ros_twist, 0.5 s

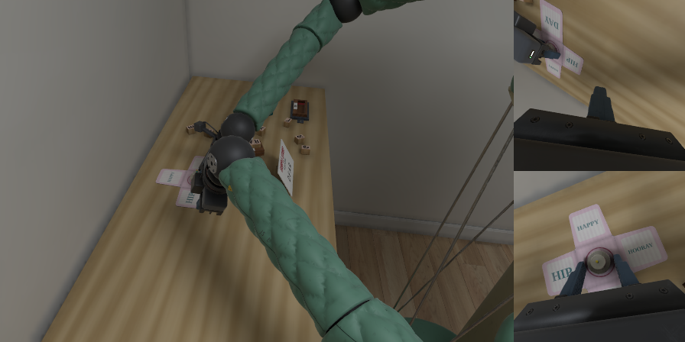R 818 -210 20, 53 -6 -85, -12 -99 0, 51. L 763 -3 111, 36 -29 -89, -14 92 -36, 0. Base. Camera 606 608 717, 5 -78 -63, -99 -10 5

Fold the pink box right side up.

right_twist: {linear: {x: -0.003, y: 0.001, z: 0.022}, angular: {x: 0.00, y: 0.00, z: 0.00}}
right_gripper: {position: 0.060}
left_twist: {linear: {x: 0.002, y: -0.018, z: -0.006}, angular: {x: -0.04, y: 0.02, z: 0.04}}
left_gripper: {position: 0.000}
cmd_vel: {linear: {x: 0.000, y: 0.000}, angular: {z: 0.000}}
